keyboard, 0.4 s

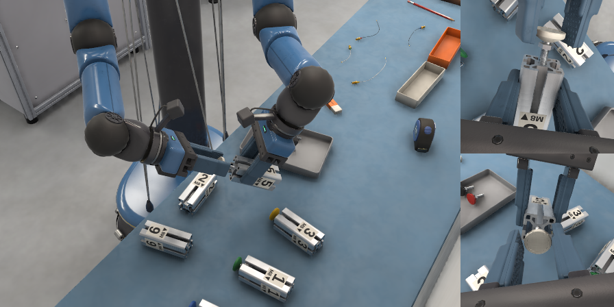R -24 707 640, 86 50 15, 33 -29 -90, 35. L 31 735 648, -49 87 -8, -16 0 99, 40. Camera 870, 0 73 69, 100 0 0

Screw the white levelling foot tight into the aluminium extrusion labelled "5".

R> k44 q26 l7 L> x40
